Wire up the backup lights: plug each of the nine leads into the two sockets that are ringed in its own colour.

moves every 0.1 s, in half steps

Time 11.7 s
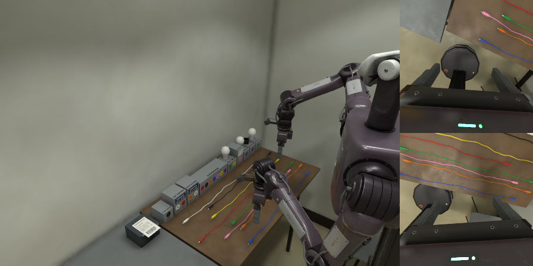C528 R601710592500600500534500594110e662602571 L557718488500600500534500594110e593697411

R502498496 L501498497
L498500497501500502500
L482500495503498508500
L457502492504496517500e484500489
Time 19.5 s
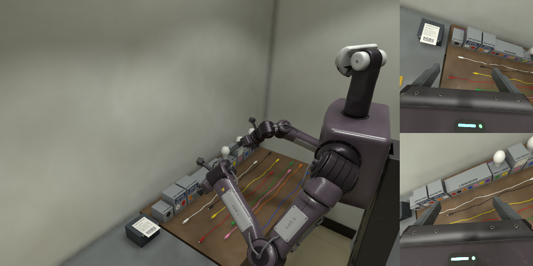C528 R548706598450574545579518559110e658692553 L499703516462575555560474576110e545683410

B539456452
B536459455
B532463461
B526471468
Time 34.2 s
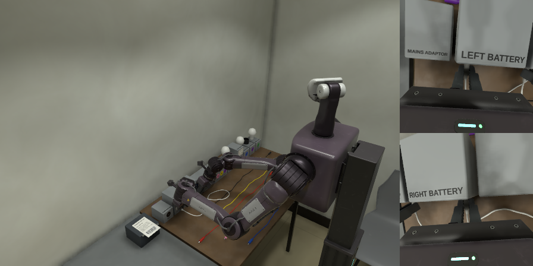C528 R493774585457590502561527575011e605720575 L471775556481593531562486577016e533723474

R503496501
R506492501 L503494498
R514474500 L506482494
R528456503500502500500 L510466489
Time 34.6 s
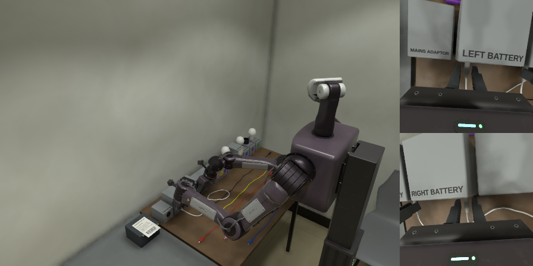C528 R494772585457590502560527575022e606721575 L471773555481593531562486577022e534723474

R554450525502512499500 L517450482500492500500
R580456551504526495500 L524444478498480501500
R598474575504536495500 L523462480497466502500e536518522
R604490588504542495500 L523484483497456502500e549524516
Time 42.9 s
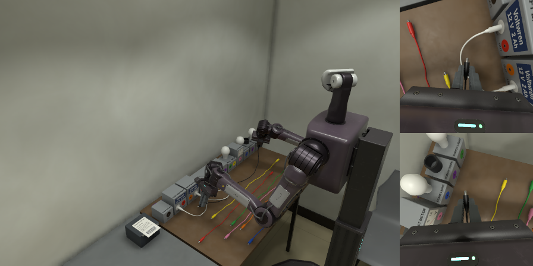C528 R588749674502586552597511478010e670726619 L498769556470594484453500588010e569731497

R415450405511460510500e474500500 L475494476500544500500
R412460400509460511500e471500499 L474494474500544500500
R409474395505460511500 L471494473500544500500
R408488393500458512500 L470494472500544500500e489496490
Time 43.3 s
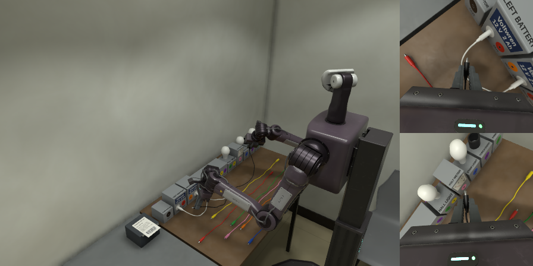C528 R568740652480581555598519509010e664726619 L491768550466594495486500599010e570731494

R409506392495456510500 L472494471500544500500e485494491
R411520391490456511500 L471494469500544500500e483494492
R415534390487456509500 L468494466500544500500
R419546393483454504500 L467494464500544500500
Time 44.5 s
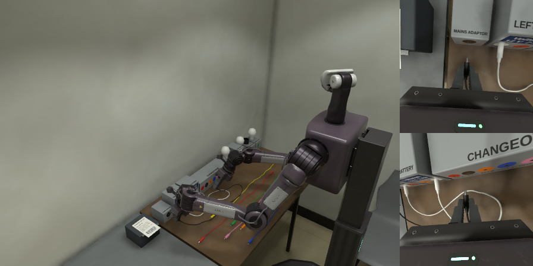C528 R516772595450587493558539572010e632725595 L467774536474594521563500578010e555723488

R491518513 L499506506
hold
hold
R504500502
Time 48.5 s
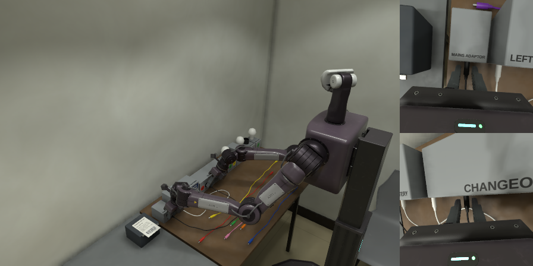C528 R508774603450587493557539572022e624720598 L460774543473594522563500578022e550719491

R530458507500502500500e518512505 L513472494
R559452529502514499500 L519456493500498500500
R586458552504526495500 L528446492500492500500
R602474570507536493500 L543458501500478500500
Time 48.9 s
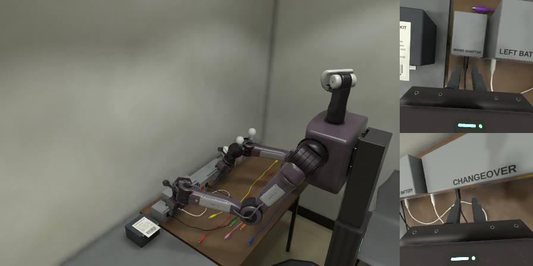C528 R517766607451587497563538568022e634726598 L462767541472594521562500579022e552721493

R608492580506544491500 L555478508500466500500
R610500586505548490500 L560490512500460500500
R610500586507548488500 L560494512500458500500
R613502584507548488500 L558498513499458498500
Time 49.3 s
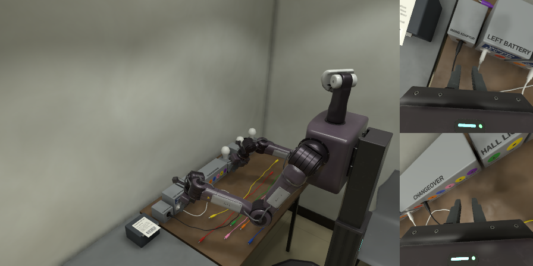C528 R544764627461590519586529541022e651732600 L476763543467594512535500594022e564728497

R615504583504548488500 L558500513499460498500
R612504583502548489500 L559504514500460500500
R612506583501548487500 L559508514500458500500
R614510581501546487500 L558510513500458500500
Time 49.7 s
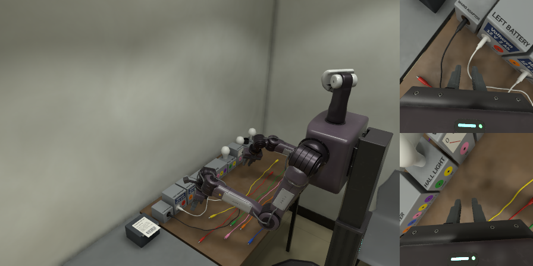C528 R569765645479592532598520508022e665733602 L488764546465594501503500600022e573732496

R615512579501546487500 L557512511500460500500
R615512579499548487500 L560514512500460500500
R613512577499548487500 L560516512500460500500
R612512575497546488500e517496508 L555516512500462500500
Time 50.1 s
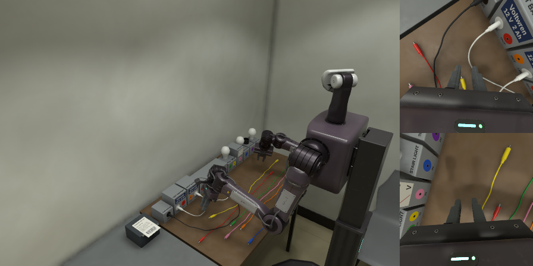C528 R594767663500594535595511472022e674733603 L501767549467594490472500596022e577733491

R611512574497546488500e509496506 L551516510502464499500
R600512567495542489500e505496511 L543514508503470501500
R586512557496536491500e505496516 L535512506500476500500
R564508540498528494500e502496515 L524508504500482500500
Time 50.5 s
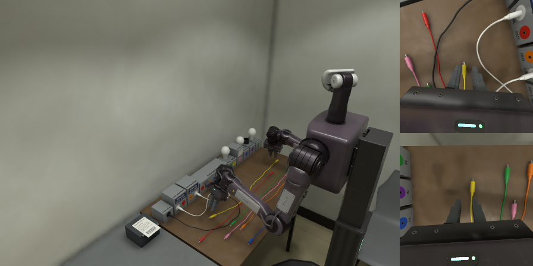C528 R617771677518594529582502443022e676732605 L511770551470594483450500587022e578734489

R542502525498518497500e500496512 L517504504500488500500
R521500510499508498500
R506498501
L501498497
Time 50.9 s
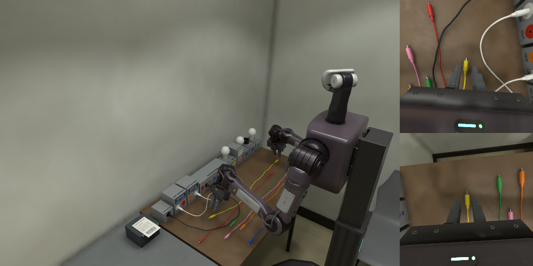C528 R622771681522594526577500436022e676732606 L513771551471594481445500584022e578734490

hold
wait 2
R501498497 L501500497
R500498496 L500500496
hold
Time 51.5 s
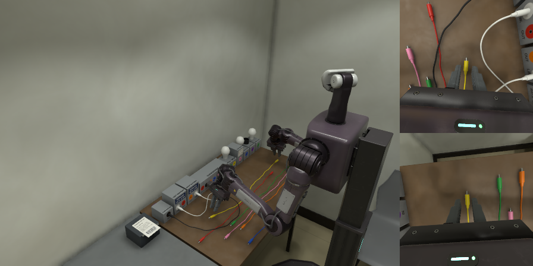C528 R622771681522594526577500436022e676732606 L513771551471594481446500584022e579734489

R500498496
hold
hold
R502514499500502500496 L499514498502498499496
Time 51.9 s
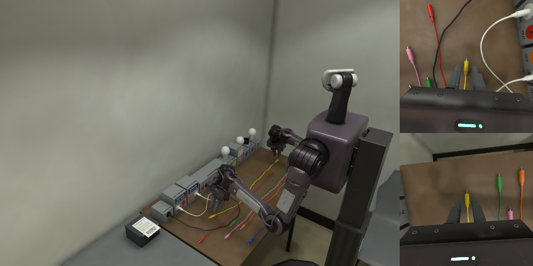C528 R622771681522594526577500436022e676732606 L513771551471594481446500584022e579734489

R503530498500504500500 L499532498502496499500
R503540498500504500500 L499542498
R502544499 L500544500500498500500
R502538499500502500500 L502538499
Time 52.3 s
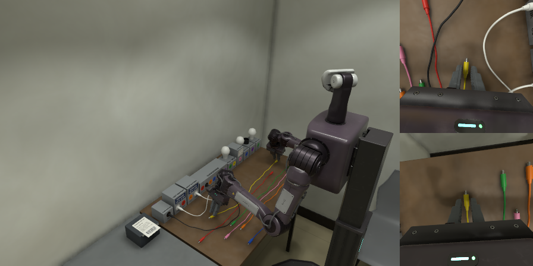C528 R622780681522594526576500435018e677731606 L513780551472594481444500583018e576733487

R502526499 L502526496
R502512499 L502512496
R501502497500500500482 L502504499500500500482
R501502497500500500500 L502502499500500500500
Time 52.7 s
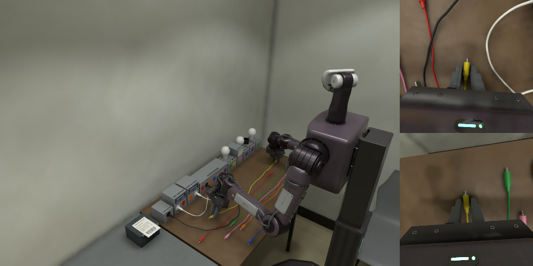C528 R622783681523594525575500434018e678731607 L513783551472594481443500582018e575732486

hold
hold
hold
hold
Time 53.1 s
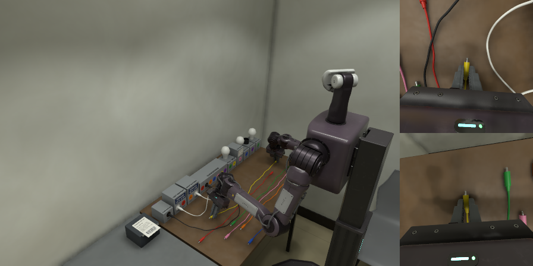C528 R622783681523594526575500434010e678731607 L513783551472594481443500582010e575732486

R501498497 L500498500
R495476496500498500500 L502482503
R485450491500494500500 L508460509502504499500
R461434480501476502500 L519438530501514502500
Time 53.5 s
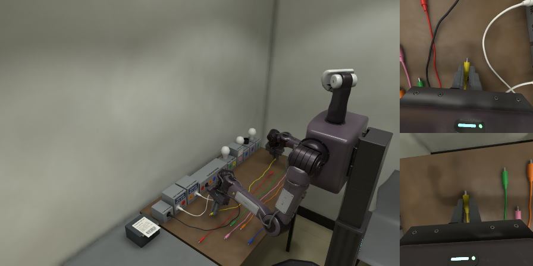C528 R621778680522594526576500435010e677732606 L513779552472594482445500583010e577733488

R439434468503456505500 L527426554502526506500e505502537
R427454464504444507500 L532436579504538507500
R423478461503440505500 L535454599505548508500
R422490460502438506500 L537468607507554507500
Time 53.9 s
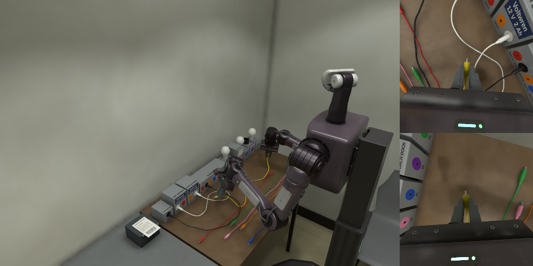C528 R603768672504594535597505476010e674733604 L521765572462592495475494597010e576733495

R424492459501436509500 L539478606508556505500
R427494456501436509500 L542486603510556501500
R428492454500436507500 L547492603511556498500
R428494451498438508500 L550500604509556496500
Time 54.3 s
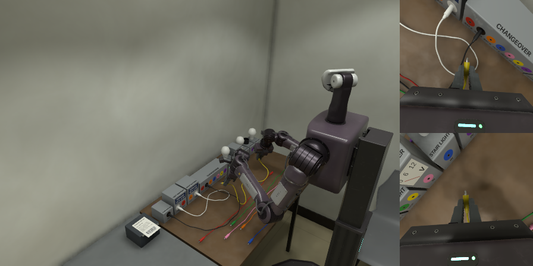C528 R586767662482593531596511525010e669734598 L531763596465592518518488598010e573731503

R428496451497438507500 L549506602508554495500
R430496450496436505500e431500473 L549514602507554493500e479480556
R431498452494438506500e423494480 L545522600507554493500e469472560
R431518466494446506500 L522534586505542492500
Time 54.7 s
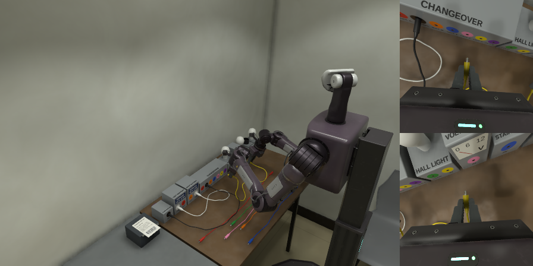C528 R572766653467593517577515562010e655734591 L540766616478592532551483584010e568727515

R430534483495458503500 L500542567503528493500
R448536500498476501500 L485538540
R470530509 L483528518502504499500
R491516508501500502500 L491514504
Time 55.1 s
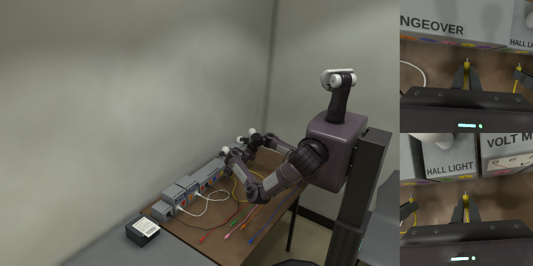C528 R560774652463593508562518577010e650732599 L539774627485592536561480576010e563722522

hold
L500498496
R499498498500500500500
hold
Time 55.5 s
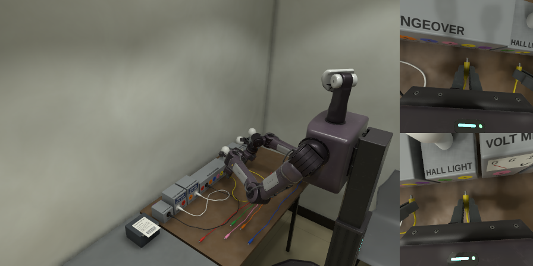C528 R560775653463592508562518576010e651732600 L538775627485592536561480576010e563722522

hold
R494496506 L493498504
R487494513 L486496511
R485496517 L483496514
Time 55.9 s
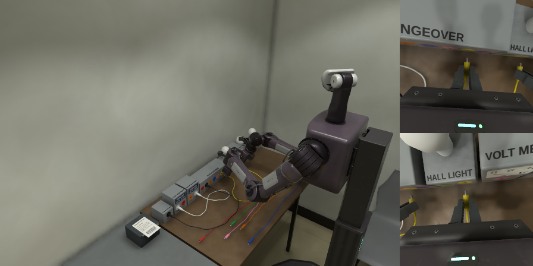C528 R558775655463592508562518577010e649731601 L536775629485592536561480576010e562721524

R485498514 L484498512
R488498510 L487498509501498502500
R489496509 L488496508
R488496510501500502500 L487496509
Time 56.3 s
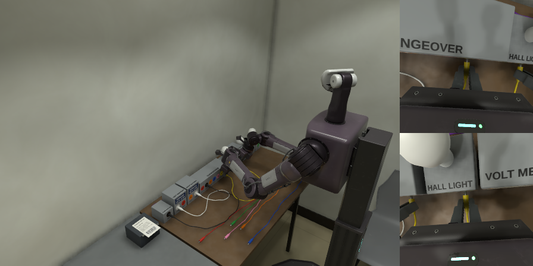C528 R555775658463593508562518577010e646729605 L533775631484592536561481577010e561719526

R481494515 L480494513501500502500
R476492518502502503500 L476492518504500502500
R474490522504502507500 L472490520505498504500
R479490518 L476490518
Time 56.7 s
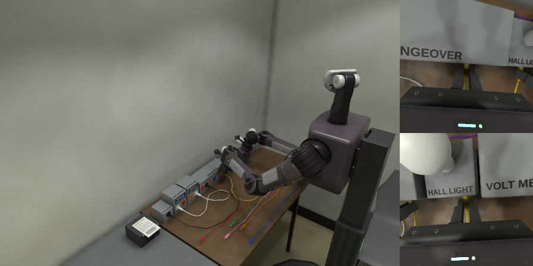C528 R553775659463593508562518577010e644727607 L532775632485592535562481576010e560716530

R480490517 L479490516
R489492509503502505500 L487492509
R498494501502502503500 L495494503506498501500
R502496499501500502500 L499496498
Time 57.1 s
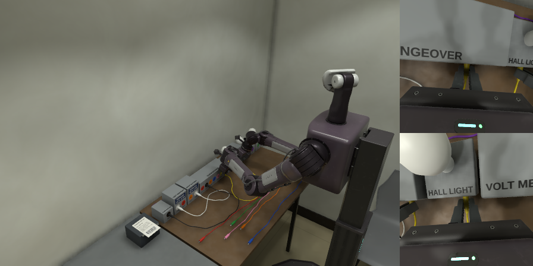C528 R553775659463593508562518577010e644728607 L532775632486592536562480576010e560717529

R504498495 L502498496
L502498496501498502500
hold
hold
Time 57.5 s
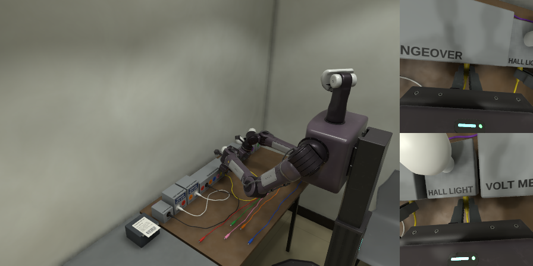C528 R553775659463592508561518577010e645728606 L532775632485592536561480577010e560718528

hold
R504498495
R506496494 L504496495
R507496493 L506496494
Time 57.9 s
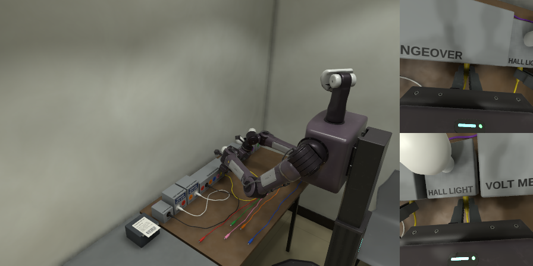C528 R553775659462592508562518577010e646729606 L532775632484592536561480577010e561718527

hold
hold
R506498494499500498512 L504498495500500500512
R504498495
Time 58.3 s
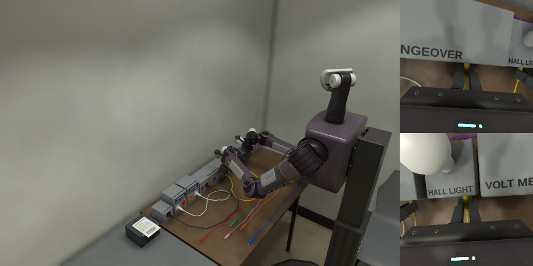C528 R553775659462592508562518576010e646729605 L532775632484592536561480577010e561718527

hold
R504496495 L504496495
R504494495
R503492498 L504490495
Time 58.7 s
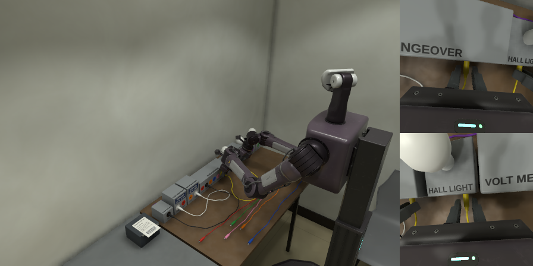C528 R554774658463592508562518577022e646729605 L533774631484592536561480577022e561718527

R508480497 L504474488
R516464495500502500500 L504456476500498500500e502506492
R532452491502512499500 L496452441498484501500e511520472
R549448488503526498500 L485456403496470500500e526536452
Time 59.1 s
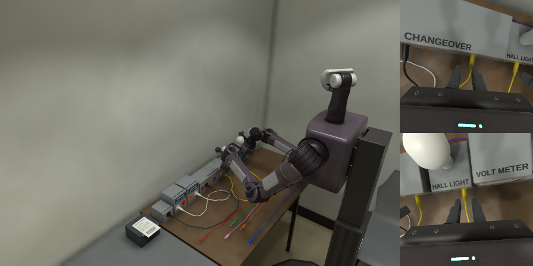C528 R559766658464592511567518572022e645730601 L532766623481592534554481582022e562721523

R558464487504540495500 L472472378494458502500e536542441
R559486488504550495500 L462490367494450502500e538540437
R557498489503554493500 L459500365494448502500
R556500488503554493500 L459502365492448503500
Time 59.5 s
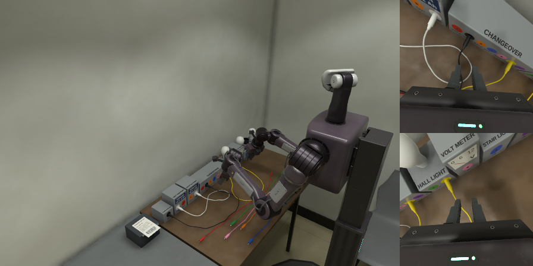C528 R570763655473593524587513547022e656734596 L525763598471593523526484595022e572730509

R558502487501552494500 L459504362491446501500
R560504486501552494500 L462506363493446500500
R560508486501554494500 L465508363493446500500
R560510486501554494500 L465512363492446498500e525508458
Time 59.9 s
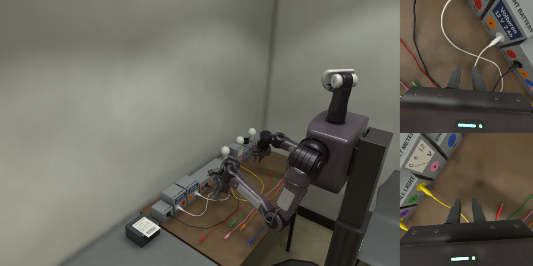C528 R585764652491594534600509502022e669734599 L515765564465594502481490598022e580734496

R560512483500552493500 L463514365492448498500e522504464
R560516483500552493500 L464514366493448497500
R559516484498554494500 L466516365493446497500
R559516484498552494500 L470516367493448497500
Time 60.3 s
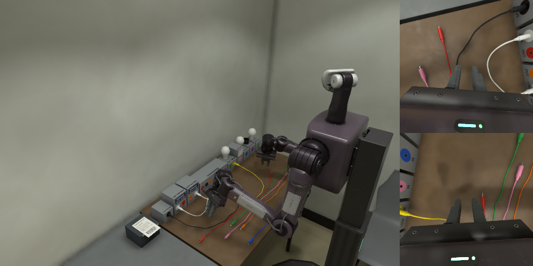C528 R598768648510594533593504462022e676733602 L506768534470594484444496583022e585735488

R551516484497546495500e509502492 L472516378495454496500
R544514486497538495500e504502488 L475514395495458496500
R531510489498528497500 L482510424496468498500
R522506493499518498500 L489506450497480499500
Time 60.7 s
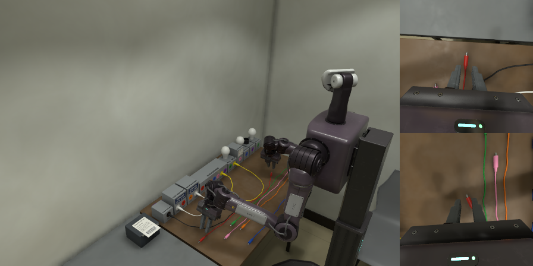C528 R606771645520594527580500439022e679733600 L501771514478594474423499564022e586734483

L497502476
R504500500500502500500
L502498499
hold
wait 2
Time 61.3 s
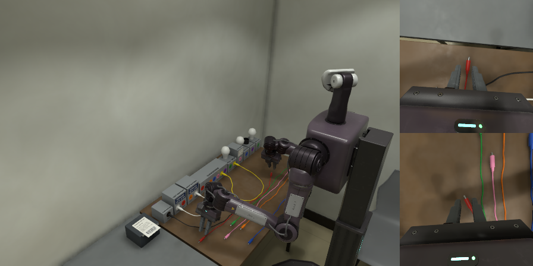C528 R607771645521594527578500438022e679733599 L501771512478594474422500563022e586734482

L501500502
R499500503 L500500504
hold
hold
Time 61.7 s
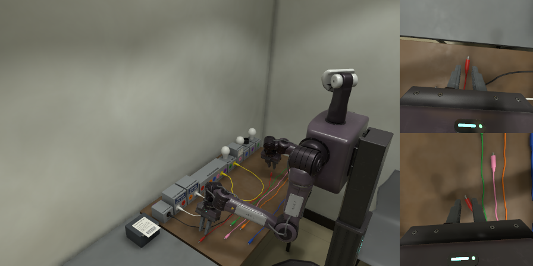C528 R607771646521594527578500438022e679733600 L500772513479594473422500563022e586734482

hold
R502498496500492500496 L499504498500500500496
R501500494500482500500 L499512498500502500500
R500502493500472500500 L496520498
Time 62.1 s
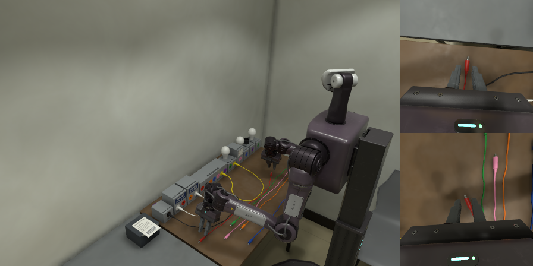C528 R607771645520594528582500443022e680733599 L500773513478594474422500563022e585734482

R501504490500464500500 L496526498500502500500
R500506488500462500500 L498528497500504500500
R500512488500466500500 L499526498
R500530493500478500500 L502524499
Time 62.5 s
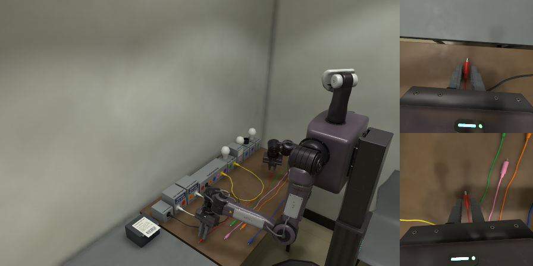C528 R606774643511594533595500469018e685732598 L499780512478594474424500564018e583733478

R501546497500490500500 L502520499
R502546499 L502516499
R502536499 L500510500
R502520499
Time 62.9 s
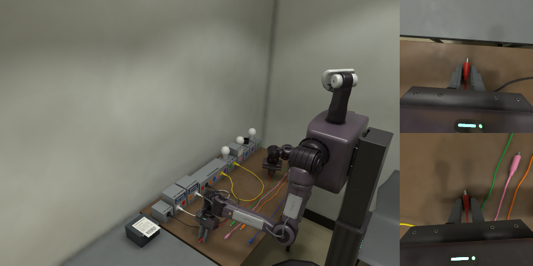C528 R606783643510594533596499471018e687731601 L499783512478594474424500565018e582732476

R502506499499500503482 L502500499500500500482
hold
hold
hold
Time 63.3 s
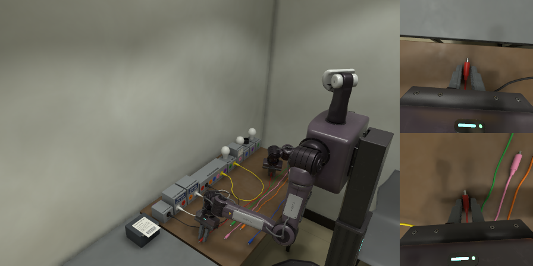C528 R606783642510594533596500472011e688731600 L499783512478594474424500565018e582732476

hold
R500500500500498500500
hold
R500500500500500500500
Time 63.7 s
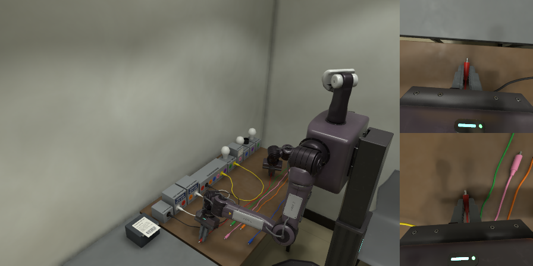C528 R606783643510594533596500472010e688731600 L499783512478594474424500565010e582732476

R500498500 L501496502
R493478500 L499480506
R480452499501498502500 L495460515501504502500
R456428490505490504500 L487442535501516502500e489508545
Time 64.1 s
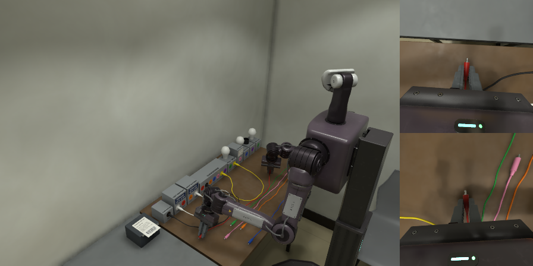C528 R602776642508594533596501474010e685732600 L498778515477594475426500567010e583733478

R430416480509482506500 L479434552501530502500e479506556
R405420471511474510500 L472450561501542502500e473500543
R391432460513468513500 L472474561501552502500e471494526
R385446450512464516500 L476488558503556501500e475494516
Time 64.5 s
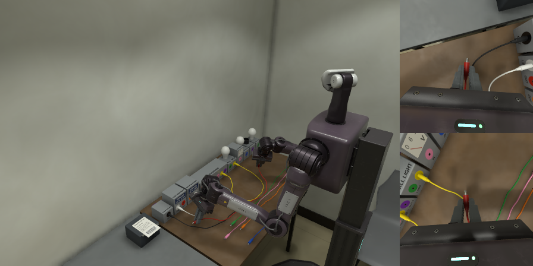C528 R580760635493590542599510495010e673732606 L492769528469594485453498588010e578733488

R382458442509460518500 L481492552503556501500
R383472432502458522500 L489494550503556501500
R385486424497454521500 L492494548503554501500
R388500417491452520500 L498494544503554501500
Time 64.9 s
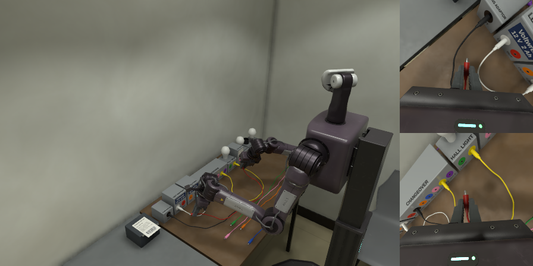C528 R557755622470587539595522524010e660730610 L489768538466594499489497599010e574732490

R389512412489452519500 L501492542504556500500
R395522406485452517500e443496477 L504492540504556500500
R400528403481450515500e438494471 L506494539503554501500
R402534403477450512500e434490464 L506496539502554499500e496498543
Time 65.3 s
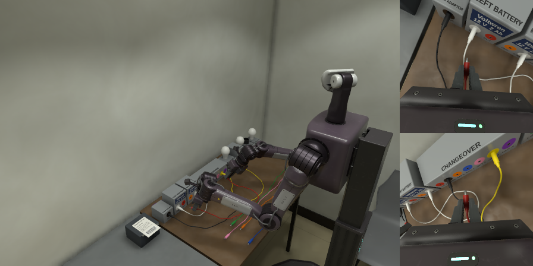C528 R533759602449585515577537553010e647729605 L489767547469594516531494595010e572732496

R406538408478452510500 L503500538503552498500e501498554
R413546435481460507500 L493518545502544499500e476490515
R425554465487472506500 L478532543500532500500
R450548492492486503500 L476534530500516500500
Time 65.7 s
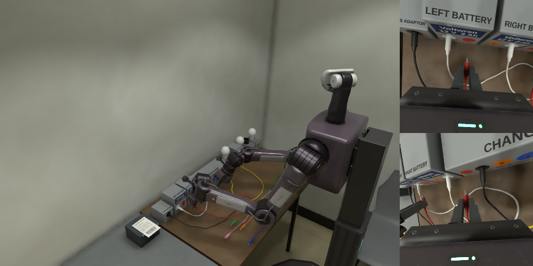C528 R511771588445582487556548568010e631723601 L486772558478594526562492578010e568730501

R474536507497494502500 L484526515501504502500
R492518510 L494512506
hold
hold
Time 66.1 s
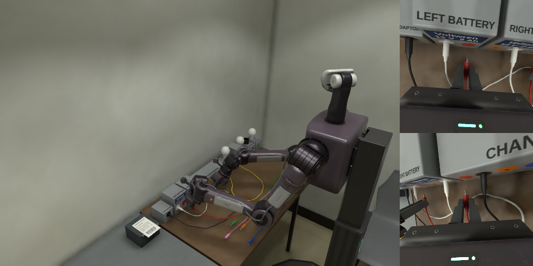C528 R509774589444582485554549568010e627721601 L485775559477594527562493578010e565729497

hold
L500498500
hold
R498498504 L498496504
